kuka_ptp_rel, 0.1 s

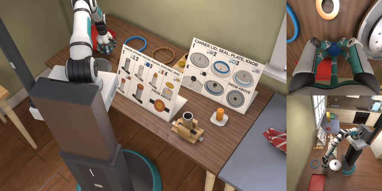R joints -17 66 78 0 35 -85, 642 173 73, 0 0 -100, -21 98 0, 34, tips 0 -24 146, 23 -8 146, 15 21 146, -15 20 146, -23 -8 146. Torso joints 861. Base. Camera -732 -573 1483, 58 23 -78, 26 -96 -9

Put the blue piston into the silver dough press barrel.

PTP_REL {A1 0.35, A2 -1.00, A3 0.81, A4 0.29, A5 0.06, A6 -0.34}
GRIP(18.8)
